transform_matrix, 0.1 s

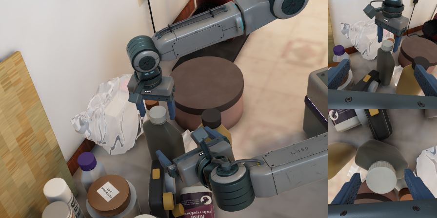R 671 -272 240, 0 0 -100, 84 -54 0, 74. L 658 -49 354, 15 -91 -39, -99 -16 0, 110. Camera 783 556 1110, -11 -69 -72, -94 30 -15
right matrix: 0.541 0.841 0.000 0.671 0.841 -0.541 0.003 -0.272 0.002 -0.002 -1.000 0.240; gripper: 0.074
left matrix: 0.059 -0.987 0.147 0.658 -0.381 -0.159 -0.911 -0.049 0.923 -0.003 -0.385 0.354; gripper: 0.110

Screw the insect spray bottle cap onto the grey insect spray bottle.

right matrix: 0.541 0.841 0.005 0.670 0.841 -0.541 0.003 -0.273 0.005 0.003 -1.000 0.258
left matrix: 0.059 -0.987 0.147 0.658 -0.381 -0.159 -0.911 -0.049 0.923 -0.002 -0.385 0.354
